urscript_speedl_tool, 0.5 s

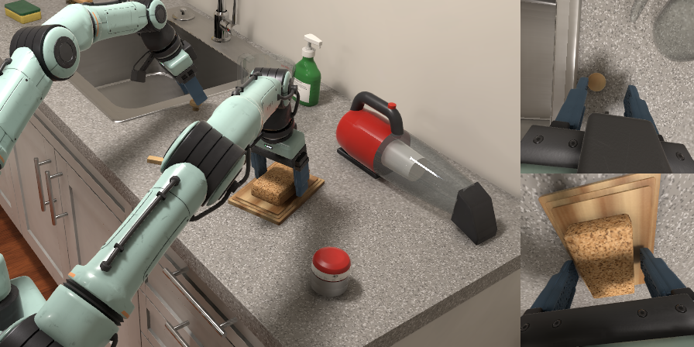R 75 756 1116, 15 97 22, -83 0 56, 82. L -114 739 1423, 40 88 25, 52 0 -85, 50. Camera 794, 3 56 83, 100 -5 0

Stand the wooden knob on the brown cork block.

speedl(in_tool([-0.001, -0.016, -0.112, -0.14, 0.03, 0.27]), a=5) # right
rq_move(46) # right
speedl(in_tool([-0.010, -0.016, 0.069, 0.00, 0.00, 0.00]), a=5) # left
rq_move(119) # left
